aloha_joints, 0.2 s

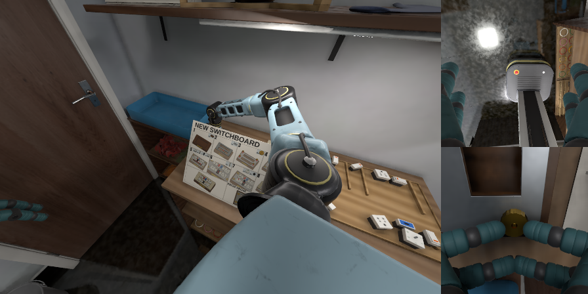R joints 88 71 -117 71 -80 59 79, 473 -524 41, 8 1 -100, -15 99 0, 14, tips 18 -15 107, 19 15 106, -19 5 102, -19 -6 102. L joints 118 30 -115 84 -65 83 -42, 522 142 271, 0 0 -100, 0 -100 0, 112, tips 19 66 131, 19 -66 131, -19 -66 131, -19 66 131. Torso joints 702. Base. Head -54 46. Camera 100 -66 624, 40 -57 -72, -81 -58 0
[2.054, 0.521, -1.999, 1.472, -1.139, 1.454, -0.736, 1.00, 0.019, 0.066, 0.131, 0.019, -0.066, 0.131, -0.019, -0.066, 0.131, -0.019, 0.066, 0.131, 1.541, 1.247, -2.035, 1.242, -1.391, 1.021, 1.371, 0.13, 0.018, -0.015, 0.107, 0.019, 0.015, 0.106, -0.019, 0.005, 0.102, -0.019, -0.006, 0.102, 0.702, 0.000, 0.000, 0.000, -0.949, 0.799]

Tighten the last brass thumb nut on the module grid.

[2.053, 0.517, -1.999, 1.467, -1.138, 1.455, -0.737, 1.00, 0.019, 0.066, 0.131, 0.019, -0.066, 0.131, -0.019, -0.066, 0.131, -0.019, 0.066, 0.131, 1.534, 1.243, -2.040, 1.236, -1.394, 1.011, 1.476, 0.00, 0.018, -0.006, 0.102, 0.019, 0.002, 0.098, -0.019, 0.001, 0.100, -0.019, -0.002, 0.100, 0.702, 0.000, 0.000, 0.000, -0.946, 0.799]
